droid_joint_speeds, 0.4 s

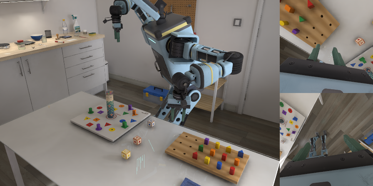R joints 1 136 43 122 -47 79 -127, 361 -237 426, 0 0 -100, 0 -100 0, 110. L joints 116 125 -105 121 83 -81 64, 189 584 165, 1 -2 -100, 92 -39 2, 42. Torso joints 447. Base. Camera 615 1527 778, -21 -88 -42, -97 24 -1

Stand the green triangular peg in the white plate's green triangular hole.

[0.00, 0.00, 0.00, 0.00, 0.00, 0.00, 0.00, 0.00, -0.05, 0.29, -0.03, -0.47, 0.07, 0.14, -0.68, 0.62, -0.001, 0.000, 0.000, 0.000]
